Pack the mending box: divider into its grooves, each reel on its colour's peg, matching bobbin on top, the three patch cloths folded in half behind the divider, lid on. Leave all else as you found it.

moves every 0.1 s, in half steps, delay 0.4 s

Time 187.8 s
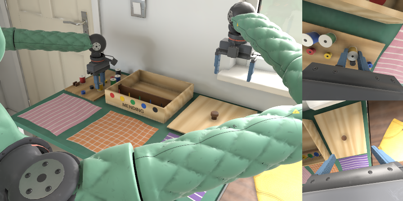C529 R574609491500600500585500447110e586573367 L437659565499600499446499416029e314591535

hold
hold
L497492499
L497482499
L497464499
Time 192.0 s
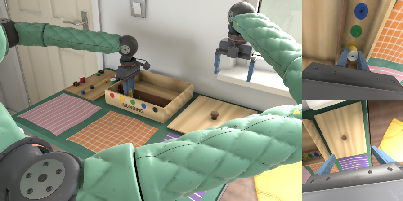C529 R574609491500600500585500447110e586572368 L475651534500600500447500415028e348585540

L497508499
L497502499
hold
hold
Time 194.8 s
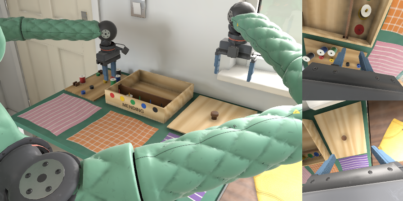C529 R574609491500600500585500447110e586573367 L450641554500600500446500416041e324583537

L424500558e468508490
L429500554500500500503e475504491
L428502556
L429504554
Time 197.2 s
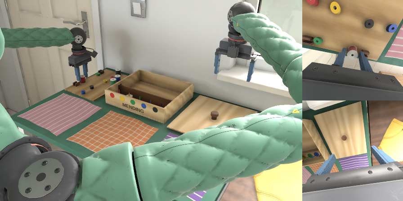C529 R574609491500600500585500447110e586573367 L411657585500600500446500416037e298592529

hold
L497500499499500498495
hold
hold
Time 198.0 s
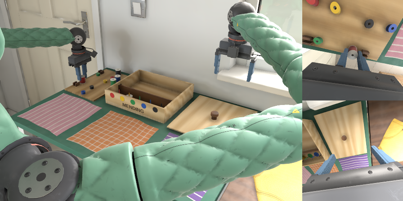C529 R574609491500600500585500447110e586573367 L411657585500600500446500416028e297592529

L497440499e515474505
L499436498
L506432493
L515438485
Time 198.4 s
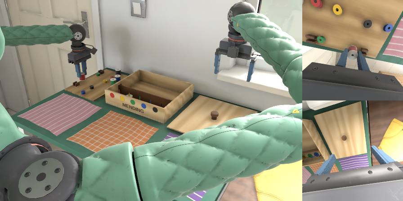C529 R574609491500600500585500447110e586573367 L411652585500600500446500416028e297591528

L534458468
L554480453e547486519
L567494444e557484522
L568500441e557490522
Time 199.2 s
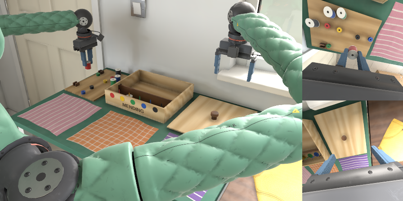C529 R574609491500600500585500447110e586573367 L424634575500600500446500416028e303583530

L568500441e576490520
L567500442
L567498442
L567500442
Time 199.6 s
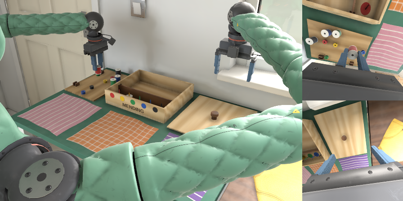C529 R574609491500600500585500447110e586573367 L439634562500600500446500416028e313581533

L562504446e580494514
L552510454e572494511
L533520469
L514532486
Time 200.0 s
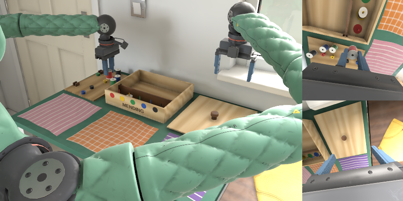C529 R574609491500600500585500447110e586573367 L454634550500600500446500416028e324580536

L501532497
L497522499
L497512499
L497504499
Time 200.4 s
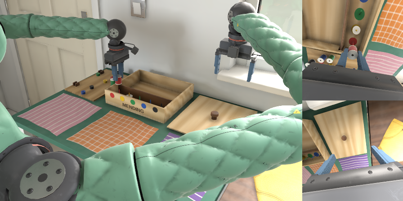C529 R574609491500600500585500447110e586572368 L463637542500600500447500416028e335579538

hold
hold
L497504499
L497510499
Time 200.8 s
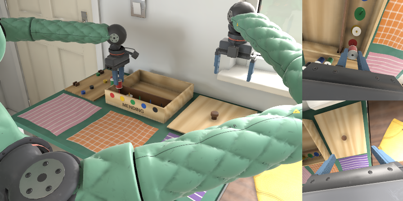C529 R573609491500600500585500447110e586572367 L464641541500600500446500416028e335582539

L497514499
L497514499
L497514499
L496516502
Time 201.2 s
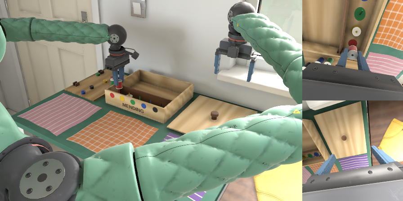C529 R574609491500600500585500447110e586572367 L464642541500600500446500416028e335582539

L496520502
L497526499e521510504
L497528499e521510504
L497528499e521512504
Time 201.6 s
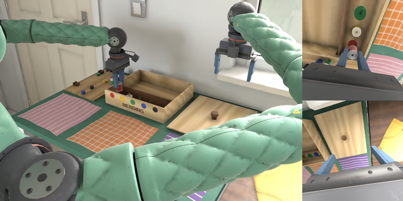C529 R574609491500600500585500447110e586572367 L464645541500600500446500416028e336583539

L497528499e521514504
L497528499e521514504
L497524499e521512504
L497520499e521512504
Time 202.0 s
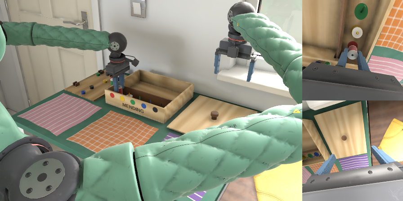C529 R574609491500600500585500447110e586572368 L463650541500600500446500416028e336585539

Le523506503
L498502501
hold
hold
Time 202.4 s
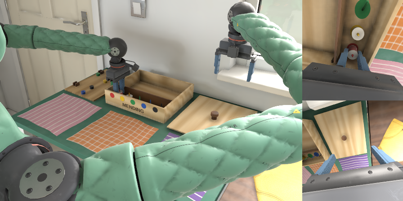C529 R574609491500600500585500447110e586572368 L463656541500600500446500416028e336588539

L497500499500500500510
hold
hold
hold
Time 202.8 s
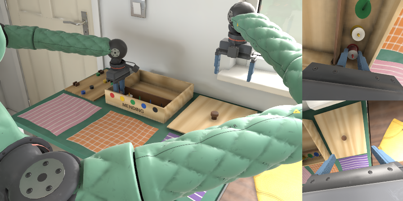C529 R574609491500600500585500447110e586572367 L464657541500600500446500416028e336588539

hold
hold
L497490499
L497480499
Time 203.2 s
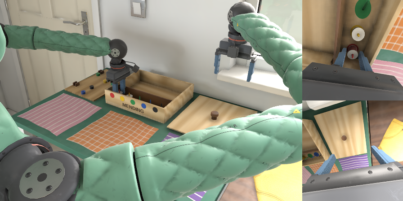C529 R574609491500600500585500447110e586572367 L464657541500600500446500416038e336588539

L497464499
L496450502
L495442509500492500500e517474499
L492444516500482500500e514470498
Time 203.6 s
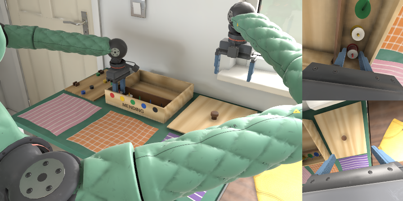C529 R574609491500600500585500447110e586572367 L464655541500600500446500416038e336588539

L489458524500474500500
L487478531500468500500
L485490537500464500500
L485498537500464500503
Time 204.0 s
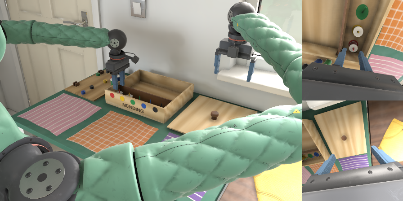C529 R574609491500600500585500447110e586572367 L463645543500600500450500413038e335584539

L484500535500464500500
L484500535500464500500
L486500534500464500500e512498502
L487500536500464500500e516494502
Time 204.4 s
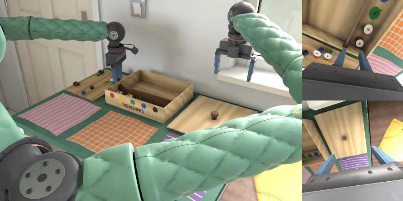C529 R574609491500600500585500447110e586573368 L461641549500600500471500404038e334581538

L486500534502464499500
L484500535502466499500
L484500535500464500500
L485500537500464500500
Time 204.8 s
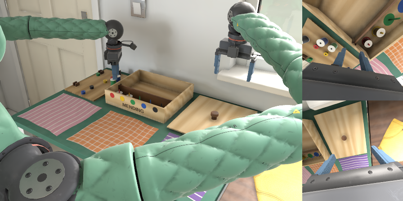C529 R574609491500600500585500447110e586573367 L458641557500600500498500400041e332581538

L487500536500464500500
L486502534500464500503e516496502
L484504535500464500500
L486510534502466499500
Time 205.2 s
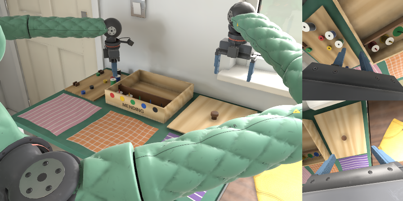C529 R574609491500600500585500447110e586572367 L456641564500600500524500403041e331581538

L487526531502470499500
L489540524500474500500
L492546512500486500500
L495544504e522518506
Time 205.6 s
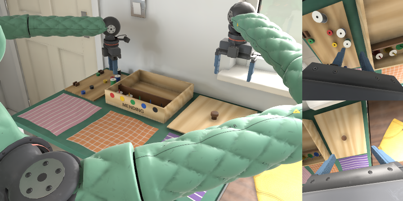C529 R574609491500600500585500447110e586572367 L454641572500600500548500412044e330581538

L498546501e519516505
L497544499e519516505
L497536499e519516505
L497524499e521510504
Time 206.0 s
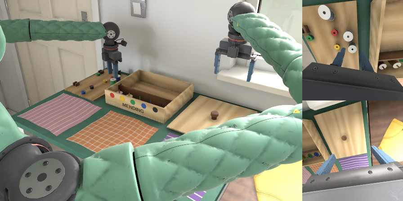C529 R574609491500600500585500447110e586572367 L452649576500600500561500421044e330584538

Le521506504
L497504499
hold
hold
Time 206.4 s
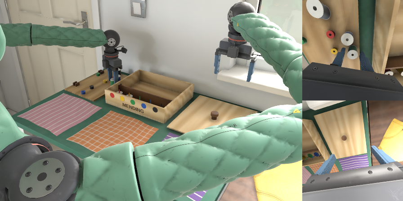C529 R574609491500600500585500447110e586572367 L452658576500600500561500420044e331587539

L498500501500498500495
hold
L497500499499500498495
hold
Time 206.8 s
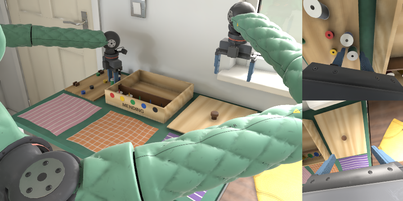C529 R574609491500600500585500447110e586572367 L452659576500600500561500420044e331588539

L497500499500500500500
hold
L497500499500500500495
hold
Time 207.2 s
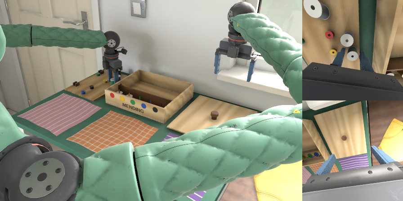C529 R574609491500600500585500447110e586572367 L452659576500600500561500421044e331588539

L497498499500500500495
L498498501500500500495
L498500501500500500495
L497502499500500500495
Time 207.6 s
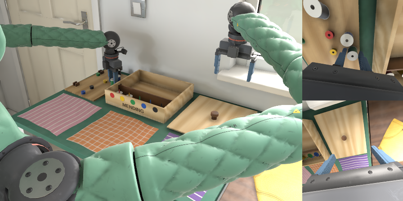C529 R574609491500600500585500447110e586572367 L452659576500600500561500421034e331588539

L497500499
L497500499500500500495
hold
L497500499500500500504
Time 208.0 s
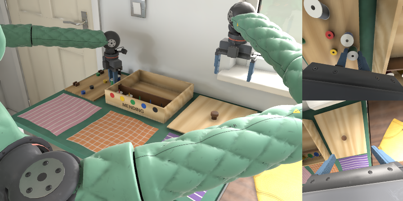C529 R574609491500600500585500447110e586572367 L452659576500600500561500421029e331588539

hold
hold
L497492499
L497480499
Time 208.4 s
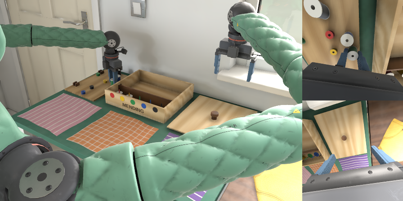C529 R574609491500600500585500447110e586572367 L452659576500600500561500421029e331588539

L498462501
L498448501
L497436499e517472499
L498432496e517470499
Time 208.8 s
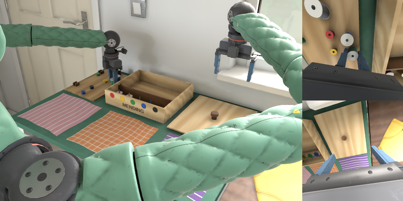C529 R574609491500600500585500447110e586572367 L452658576500600500561500421029e331588539

L504432490e522470500
L514438477e529472501
L529462455500500500500e538482503
L543482437e548490506
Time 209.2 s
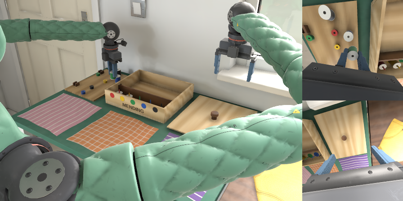C529 R574609491500600500585500447110e586573367 L452646576500600500561500421029e330584538

L552496426e552492506
L553498424e557494506
L552500422e559494506
L550500423499500498500e561496505
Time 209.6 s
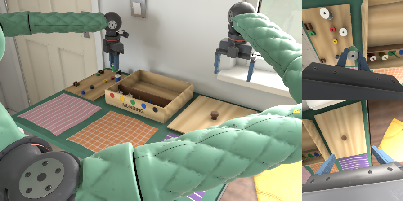C529 R574609491500600500585500447110e586572367 L457636570500600500561500421029e332578538

L551500425e562496504
L551498425e569496504
L552500422e572494502
L551500425e574496501
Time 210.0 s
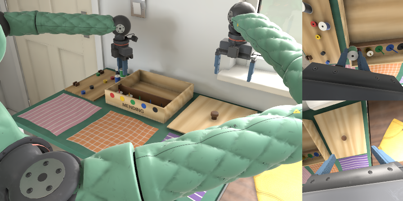C529 R574609491500600500585500447110e586572367 L468636554500600500561500421029e340576538

L547504431e572498500
L541508437e569500499
L524522459
L511530480
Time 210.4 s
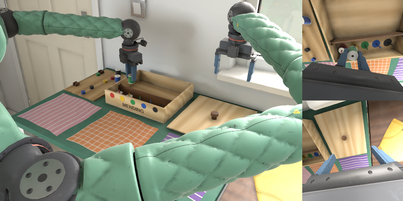C529 R574609491500600500585500447110e586572367 L479636537500600500561500421029e350575539

L500530496
L497524497
hold
L498504501
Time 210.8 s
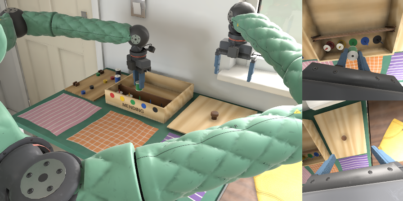C529 R574609491500600500585500447110e586572368 L487639527500600500561500421029e359574539

L498500501
hold
hold
L496504500
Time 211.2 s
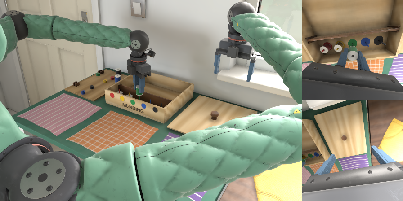C529 R574609491500600500585500447110e586572368 L487643526500600500561500421029e360577539

L496508500
L496514500
L497514499
L497514499
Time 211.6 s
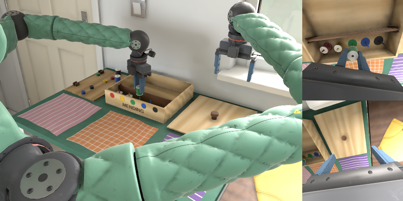C529 R574609491500600500585500447110e586572368 L487643526500600500561500421029e360577539

L497514499
L497520499
L497524499
L497528499e526510500
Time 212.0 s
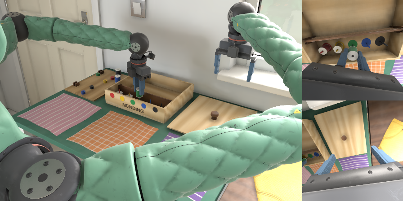C529 R574609491500600500585500447110e586572368 L487646526500600500561500421029e360578539

L497530499
L497528499
L497528499
L497524499
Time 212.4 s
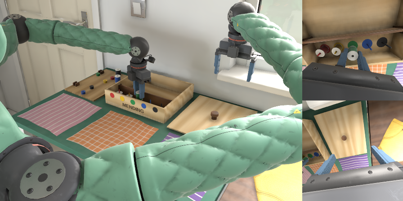C529 R574609491500600500585500447110e586572368 L487650526500600500561500421029e360581540

L497518499
hold
hold
hold
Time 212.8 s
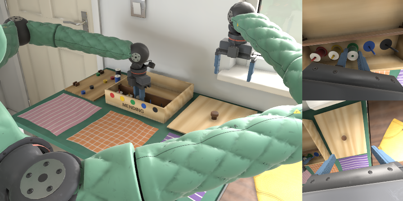C529 R574609491500600500585500447110e586572368 L487656526500600500561500421029e360583540

hold
L497500499500500500510
L497500499500500500509
hold
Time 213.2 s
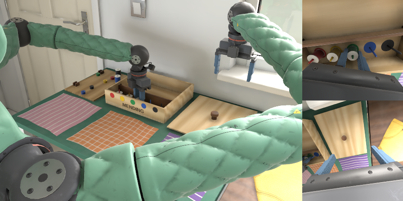C529 R574609491500600500585500447110e586572368 L487658526500600500561500421029e361584540

hold
hold
hold
L498492501
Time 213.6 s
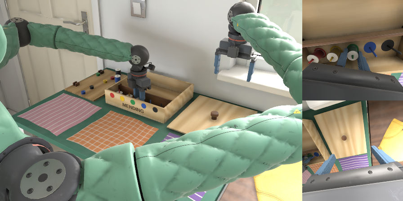C529 R574609491500600500585500447110e586572368 L487658526500600500561500421038e361584540

L498482501
L497464499
L496450500
L493440505e511470495
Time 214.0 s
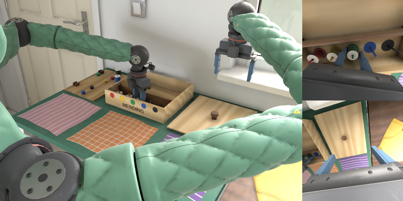C529 R574609491500600500585500447110e586572368 L487658526500600500561500421038e361584540

L490438513
L480450535
L468470557500500500503
L459484573
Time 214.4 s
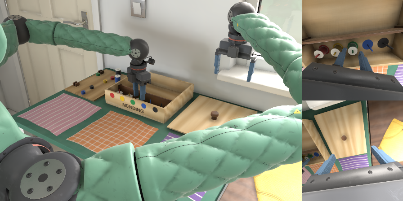C529 R574609491500600500585500447110e586572368 L487650526500600500561500421038e360581540

L458494576e483504501
L457500579e483506501
L459500578e487508501
L456500581e487510501
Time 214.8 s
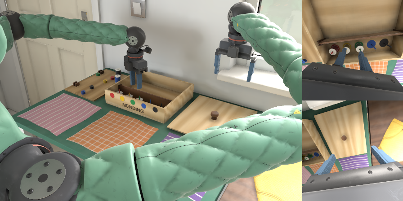C529 R574609491500600500585500447110e586572368 L482641535500600500561500421039e355577539

L455500579e494504500
L456500577
L457498579502500499503
L457500579
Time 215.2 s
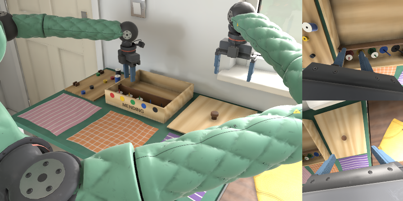C529 R574609491500600500585500447110e586572368 L474641552500600500561500421041e347578539

L457502579
L458506576e507506501
L463512567
L471526551
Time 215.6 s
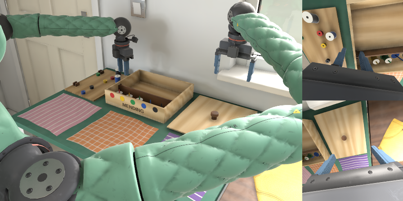C529 R574609491500600500585500447110e586572367 L465640569501600500561500421043e341579539

L481544527
L490548513
L495546504
L497546499e524518505
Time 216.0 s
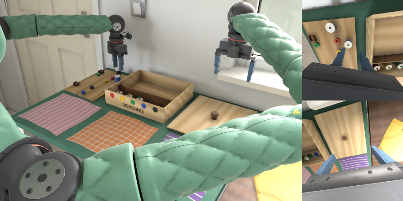C529 R574609491500600500585500447110e586573367 L458642584501600500561500421044e338581539

L497542499e521516504
L497532499e523510503
L497524499e523510503
Le521512504
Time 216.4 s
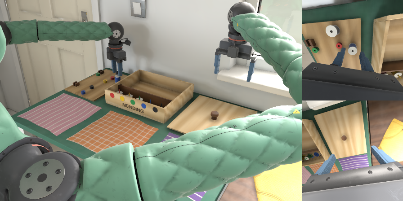C529 R574609491500600500585500447110e586573367 L456652587500600500561500421044e338586539

L497504499
hold
hold
L497498499500500500495
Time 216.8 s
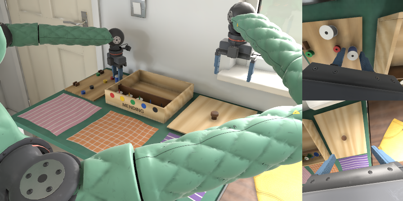C529 R574609491500600500585500447110e586573367 L456658587500600500561500421044e338588540

hold
L497500499500500500495
hold
L497500499500500500495
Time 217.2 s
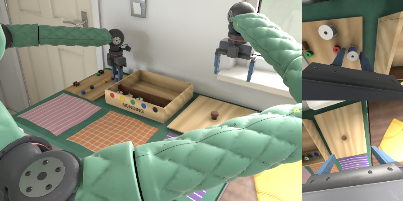C529 R574609491500600500585500447110e586572367 L456659587500600500561500421044e338589540

hold
L497498499500500500495
L498498501500500500495
hold
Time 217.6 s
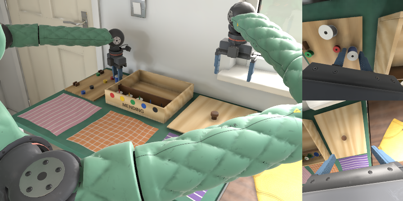C529 R574609491500600500585500447110e586572367 L456659587500600500561500421039e338589540

L497500499500500500495
hold
L497500499499500498495
L497500499499500498504
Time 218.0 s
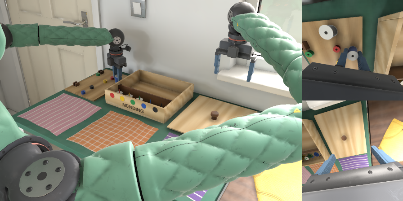C529 R574609491500600500585500447110e586572367 L456658587500600500561500421030e338589540

hold
hold
hold
L498492501
